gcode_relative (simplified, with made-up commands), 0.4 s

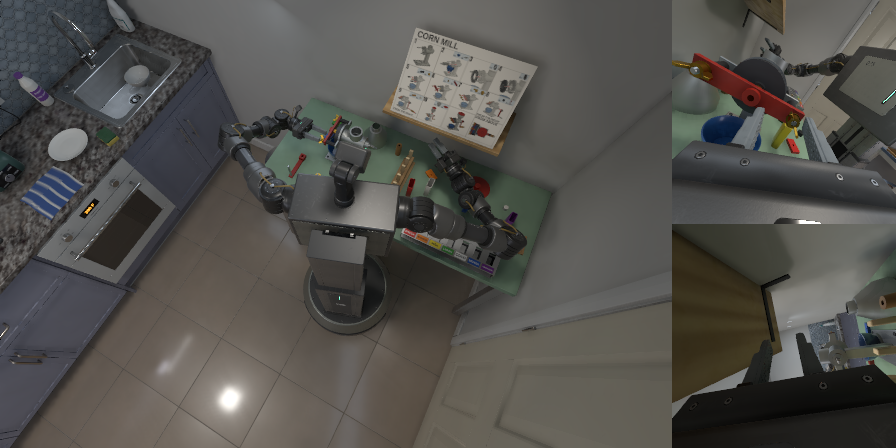R 474 -315 235, 70 67 25, 9 26 -96, 34. L 499 187 170, -33 -95 0, -90 31 31, 54. Base. Camera -454 -101 1489, 37 10 -92, 16 -99 -5

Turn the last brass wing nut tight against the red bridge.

T2 G91 G1 X6.7 Y-1.9 Z-24.9
